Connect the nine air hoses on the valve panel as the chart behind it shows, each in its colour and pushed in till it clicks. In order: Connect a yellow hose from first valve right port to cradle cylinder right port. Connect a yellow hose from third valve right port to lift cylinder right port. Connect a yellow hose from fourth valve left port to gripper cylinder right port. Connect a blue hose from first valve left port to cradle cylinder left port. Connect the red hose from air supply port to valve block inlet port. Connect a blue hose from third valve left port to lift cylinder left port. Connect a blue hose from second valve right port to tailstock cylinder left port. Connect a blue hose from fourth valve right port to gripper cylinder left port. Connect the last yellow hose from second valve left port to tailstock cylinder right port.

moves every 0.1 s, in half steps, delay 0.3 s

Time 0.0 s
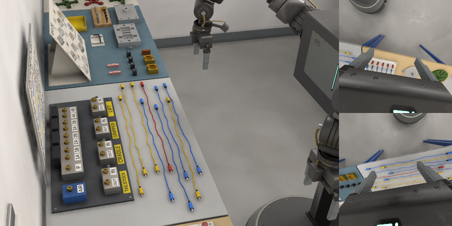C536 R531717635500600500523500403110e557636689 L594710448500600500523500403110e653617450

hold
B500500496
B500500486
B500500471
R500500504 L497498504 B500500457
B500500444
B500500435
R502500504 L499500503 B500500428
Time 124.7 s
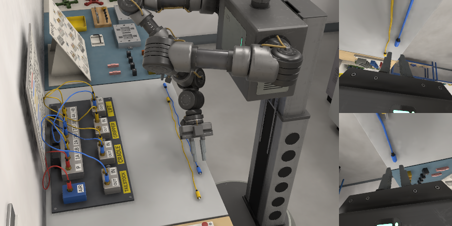C536 R497769686489586550402500479022e462670669 L528768547514575436598500521022e492670562

R500528500 L500528500500498500500
R500540500 L499540498
R497540499 L497542499
R499534498 L497536499
R500524500 L500526500
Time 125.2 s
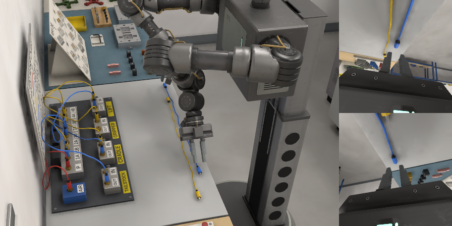C536 R497772686489586550402500479022e462675669 L528771547514575436598500522022e492674562

R500516500 L500516500
R502510499 L501510502
L500504500
hold
R500500500
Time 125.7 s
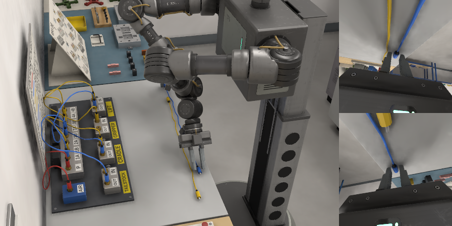C536 R497779686489586550402500479022e463680670 L527778547515575436598500522022e492679562

R500500500500500500479 L500500500500500500479
hold
hold
hold
hold
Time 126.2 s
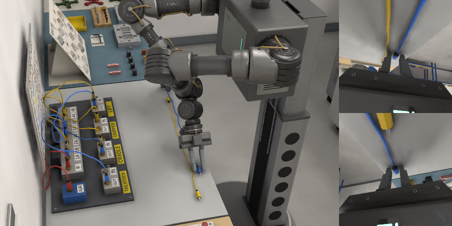C536 R497779686489586550402500479020e463681670 L527778547514575436598500522019e492680562

hold
R489478492 L490480503
R477452485497500499500 L477456507503498501500
R459424472491502500500 L459430512508494507500
R448412464482504500500 L447416515513490513500
R438408457474508502500 L441412521521486519500
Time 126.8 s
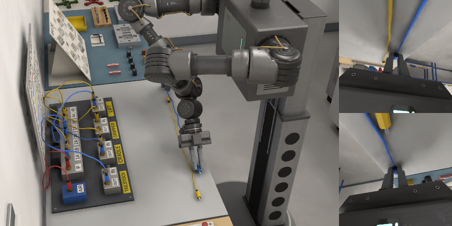C536 R495775685489586550402500479013e462676670 L525775547514576436598500522013e492676561

R435412459467508501500 L438416524525482523500e510382432
R433422460462510501500 L438424524526482525500e517392431
R429426457462510501500 L435428526527482527500e523404435
R426428455462510501500e549458623 L431430528529480526500
R425430453462510501500e548482613 L429432529529480526500
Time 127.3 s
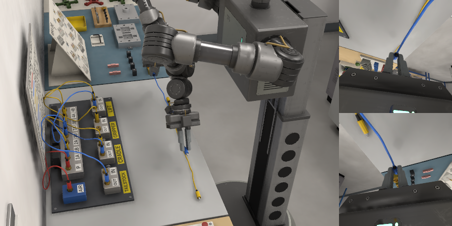C536 R481755676491595531401495485013e467647693 L512755552508587451593510534013e493649548

R423434454461510502500e545492594 L428434530529480526500
R419436451462510504500 L428436534530482528500
R418440452462510504500 L424440536530480528500
R417444450462510501500 L423444534530480528500
R414448449462510501500 L420446536529480526500
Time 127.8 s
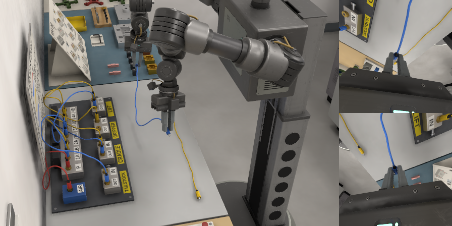C536 R462738665491600501401491495013e478640717 L495739560494596474583519552013e500632532

R411450448461510502500 L418448537527482527500
R411456448462510504500 L415454541528482529500
R410460447462510504500e496514502 L415458541528482529500
R408464446462510504500e490518494 L412462542530480528500
R407470444462510501500 L412470542529480526500
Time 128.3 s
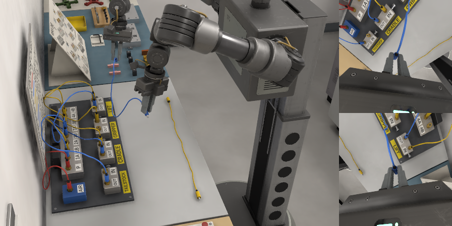C536 R442726653488595471401490507013e481643724 L476726569476597494569522569013e505627522

R404478443462510501500 L408478544530480528500e491520496
R402488444461510502500 L406488545530482528500e487528500
R402500444462510504500 L407504547528482529500
R403514446462510504500 L411520545530482528500
R408534446462510504500 L419540543530482528500
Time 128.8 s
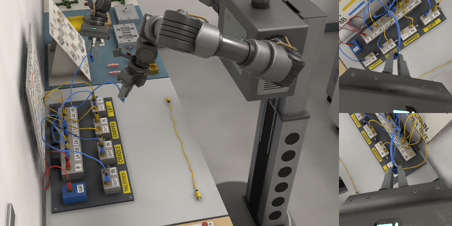C536 R419719640484582445402492517013e477649720 L454719579455588511552516584013e504630520

R415554451462512501500 L427558537530482528500
R428578456464510500500 L439580531526482525500
R441594463467510501500 L454594523522484522500
R462604474477508503500 L471598517515488517500e484602504
R478600482486506503500 L486594512510494511500e487588506
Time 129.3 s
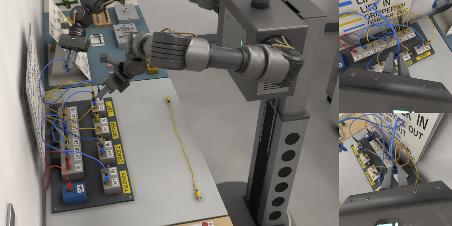C536 R399725629478563426403497526013e471663713 L437727588437574521537506593013e498644521

R492584488494502501500 L495578507e491564509
R499566494 L501562502
R501538497 L503536501
hold
hold
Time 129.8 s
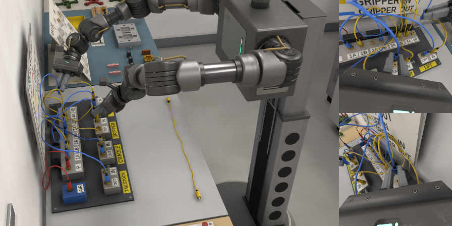C536 R391747624474552418405500530013e468686703 L430748591428566523530500595013e494666522

hold
hold
hold
R507522501 L505522506
R513544500 L510544515
R516556501 L513554516
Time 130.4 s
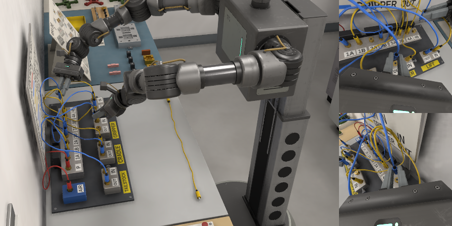C536 R391751624474552418405500530013e468689701 L431751591428566523530500595013e494670523

R509548500 L506544513
R503532501 L504532503
R502522499 L503522501
R502514499 L502516499
R502514499 L502514499
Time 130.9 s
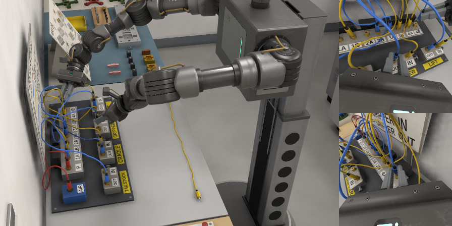C536 R394760625474552418405500530013e469695699 L432760594428566523530500595013e494677526

R501516502 L502516499
R501518502 L502518499
R501520502 L502520499
R501524502 L502522499
R501526502 L502526499
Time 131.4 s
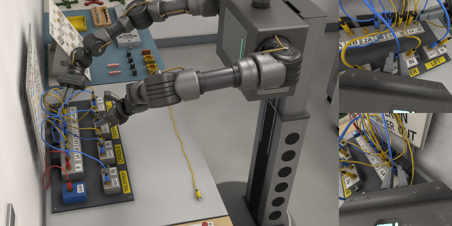C536 R394762624474551418405500530013e469697698 L432763594427564523530500595013e494679526

R501528502 L502530499
R501532502 L500532500
R501534502 L500528500
hold
hold
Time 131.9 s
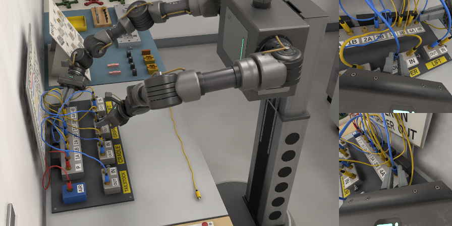C536 R394763624473550417405499530013e470699698 L433764594426564523530500595013e494681526

R501514502 L502516499
R500504500504500496510 L502504499498502492510
R501502502504500496509 L502502499499502494509
R503502501
R502496499 L500498500499500498500
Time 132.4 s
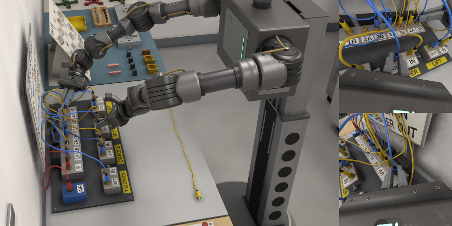C536 R394764624473550418405499530013e470699697 L432764594426563523530500595012e494681526

hold
hold
hold
hold
hold
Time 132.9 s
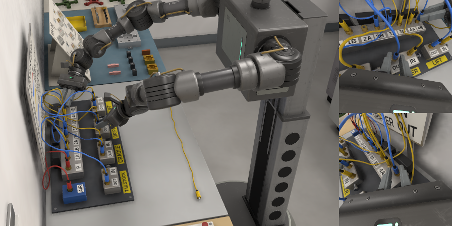C536 R394764624474552418405500530022e470698698 L433764594428565523531500595021e494680526

L503500501
Le498494505
hold
hold
hold
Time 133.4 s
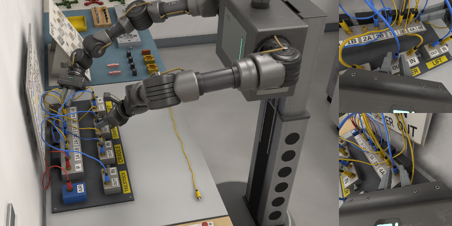C536 R394764624474552419405500530022e469698698 L433764594428566523531500595021e494680526

R504476503 L505476497
R507450510 L513448494
R516418519503500501500 L522414487497500499500
R530402523507498501500 L536400478496504496500
R544396525518496500500 L546394468487508488500e512394471
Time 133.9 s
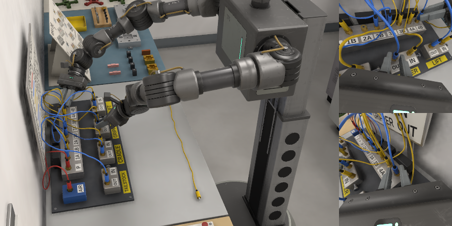C536 R394762625474552419405500530022e470695701 L433762594428566523531500595021e494676525

R556406528528494497500 L555406459479514481500e518384478
R567422527537492497500 L561420451473518478500e522382487
R573438530540490495500 L565436447472520476500
R580450529543490496500 L571448442471520474500
R584458529543490496500 L576460437470520472500
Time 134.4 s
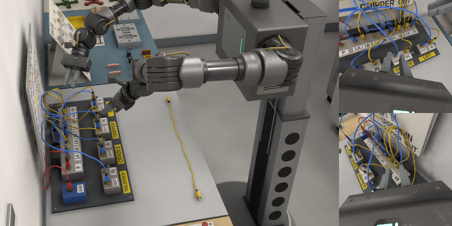C536 R403740630476562425404497528022e472673716 L443740587435573521537506593021e497653518

R590472527543492496500e511420499 L577472434470520472500
R592480527543492496500e509424491 L578480434470520472500
R595490528543490496500 L580488433470520472500
R597496527545490495500 L581496430470520472500
R597506527545490495500 L581504430471520474500
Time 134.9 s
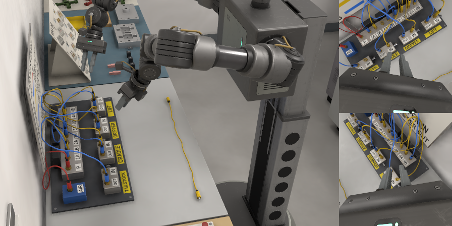C536 R423730637482584449402491519022e475653718 L460729573454588512554517582021e504635513

R595510524545492495500 L579510431471520474500
R593518525543492496500e489458443 L578518432471520474500e509480504
R592522523543492496500e485462431 L576522433469520473500
R591528526543492496500e482470420 L577528434469520473500
R590534524543492496500e477480406 L575532435470520472500
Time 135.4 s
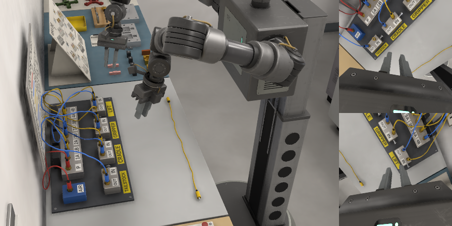C536 R443729643487596476401488510022e475643713 L477729558472596498569522569021e509629510

R588538523543492496500e475490392 L573536436471520474500
R586542519543492496500e475502378 L571542437471520474500
R583546518543492496500e476516369 L570546438471520474500
R581550519543492496500e485520351 L569550441471520474500
R578554521543492496500e492528343 L566554444471520474500
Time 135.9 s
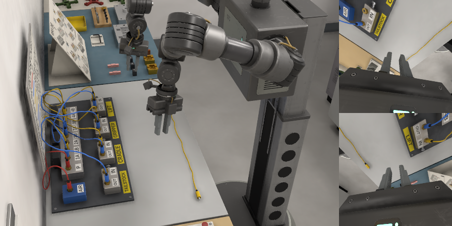C536 R467737649489599513401489498022e470637689 L497736541492596475585520548021e507629514

R575556520543492496500e500550341 L563558448471520474500
R574562519543492496500e507574344 L560564450471520474500
R569568517540492495500e523584345 L558566451472520476500
R564572515535492498500e529594362 L554572455476518479500
R558570513528494497500e528598396 L549572460480514483500
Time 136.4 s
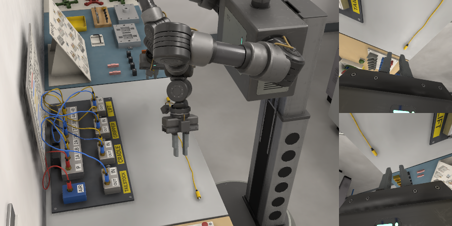C536 R486750654490588545401495489022e468647652 L512749527505588453595510530021e498644523

R547562512517496498500e519590439 L539564467488508490500
R532550511 L529550477494504496500
R517530507503500501500 L514528488497502499500
R508512503 L507512496
hold
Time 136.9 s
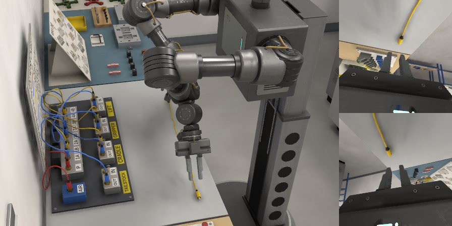C536 R499766657489576564401500483022e473668630 L524765517511578439598500517021e493667529

hold
hold
R498514501 L499514503
R499528503 L499528503
R499540503 L499540503
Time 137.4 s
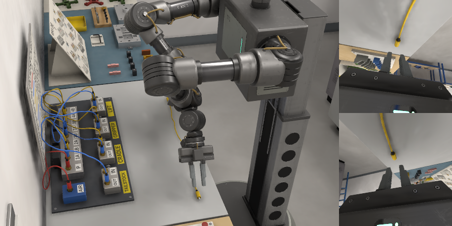C536 R501768658489575565401500483022e473670629 L525768516510578438599500517021e492669530

R498540501 L498540501
R498534501499500498500 L501534502
R500526500 L501526502
R501516502 L501516502
R503510501 L498510501
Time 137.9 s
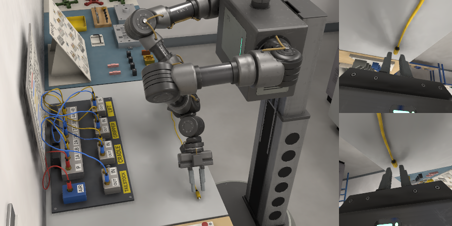C536 R500776658489575565401500483022e474677629 L525776517511578438599500517021e493677530

R500504500
hold
hold
R500500500500500500479 L502500499500500500479
hold
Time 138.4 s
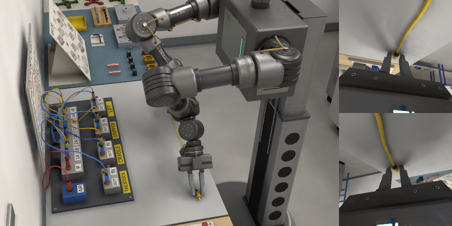C536 R500779658489575565401501483022e474679630 L525778517510578438599500517021e493679530

hold
hold
hold
hold
R492478493 L493480504
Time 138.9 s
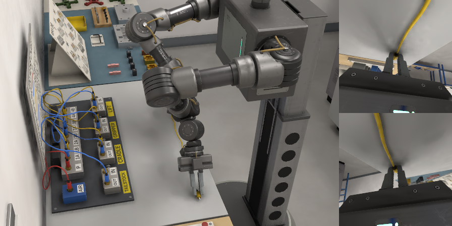C536 R500779658489575565401501483012e474679630 L525779517510578438599500517012e493679530

R480452483496502502500 L486458507503498501500
R464424469491506505500 L474434511507496505500
R453412461485512510500e488380529 L468422512513492509500
R445410454478518513500 L462418513521488514500
R444416452472522516500 L459422512525486519500
R443424448468522516500 L456428511529484521500
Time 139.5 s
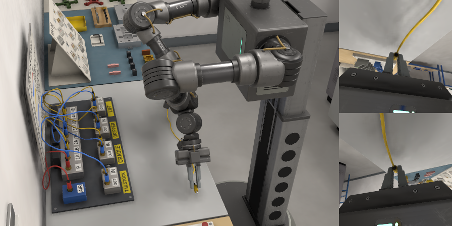C536 R496769654489578562401498486012e472671631 L522770518510580441598502518012e493671529

R441430449468522516500 L454432512529484521500
R438434448469522518500 L450434512529484521500
R436436445469524518500 L448436513529484521500
R435438443467522519500 L447438511529484521500
R433440442467522519500 L445440510529484521500e574462416
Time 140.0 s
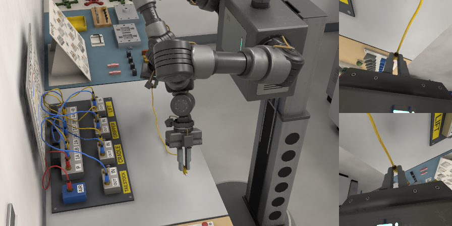C536 R480748641487590542402483508012e471640648 L510750521501592462594512533012e504642507

R430444441467522519500 L441440512529484521500e573482414
R430448441468524516500 L438442511529484521500
R428450438468522516500 L437446509529484521500
R428454438469522518500e507478523 L436450510530484523500
R427456436467522519500 L433452514530484523500
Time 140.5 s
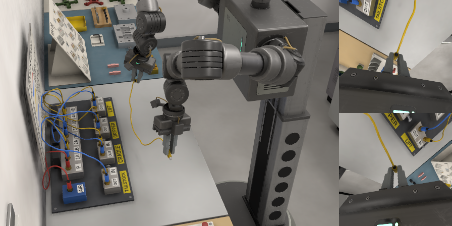C536 R464734627479596520409474532012e473629660 L497736524488598485585518549012e521634488

R427460436467524519500 L430454513529484521500
R424464433467522519500 L427458510529484521500
R421470432467522519500 L423462512529484521500
R420474431467522519500 L420470511530484523500
R420478431467524519500 L419476512530484523500e512528478
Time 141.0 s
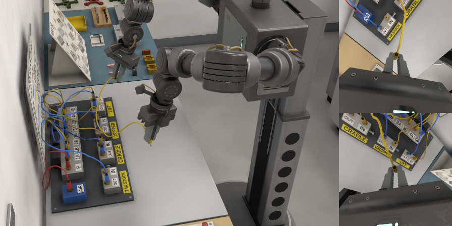C536 R447724612467594500422473556012e473627664 L480724527472596505575518564012e532635477

R420486431467522519500 L417488513530484523500e504534482
R419494429467522519500 L417500513530484523500
R420508431469522518500 L420520511530484523500
R419518429467524519500e486552464 L425534511530484523500
R426536432467522519500e485564461 L437552509529486521500
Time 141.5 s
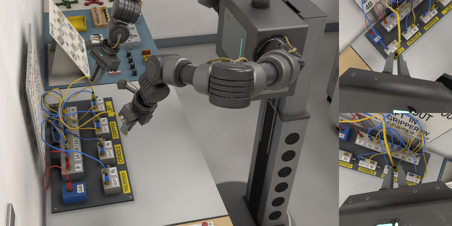C536 R429719597454587485436479574012e472631662 L463719530455587521563514576012e535640473

R430552437467522519500e485576461 L448566508530484523500
R442574447469520518500 L461580506526486520500
R451590455472520516500 L471586505522488518500
R466602468479514513500 L482586505515492512500
R478600480488508508500 L490582503511494508500e496564502
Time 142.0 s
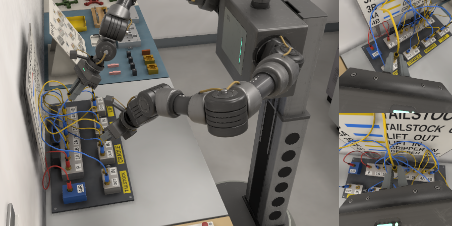C536 R409728580436572473455494589012e467649652 L446732532436569534550504586012e533662468

R490586489 L496568502e494546505
R498566496 L499552503
R502540499 L502530504
hold
hold
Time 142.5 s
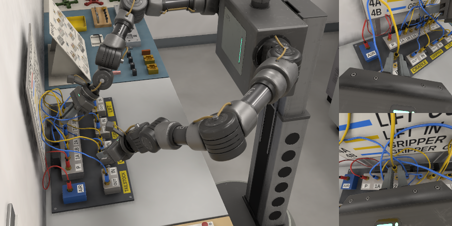C536 R403748575430566471462500593012e466666647 L443748532431563536546500589012e532675469

L503500501
R503500501
hold
R502504499 L501504502
R506522495 L506524508
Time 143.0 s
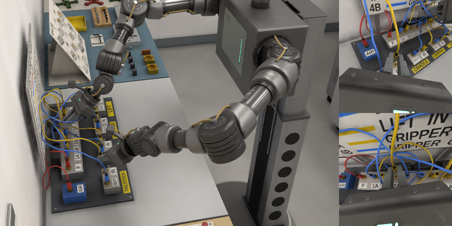C536 R403751575430566471462500592012e466670646 L443751533431563536546500589012e532678469

R511544490e501544497 L513544513
R511552490 L513552513
R505546493 L509546509
R503532496 L503532505
R503522501 L503520501
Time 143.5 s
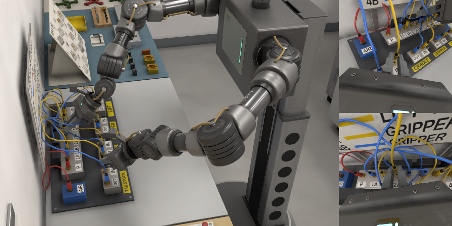C536 R405756574431566471462500592012e467673645 L445756534431563536546500589012e531680470

R503514501 L502514499
R500512500 L502516499
R503516501 L502518499
R503518501 L502520499
R503520501 L502522499
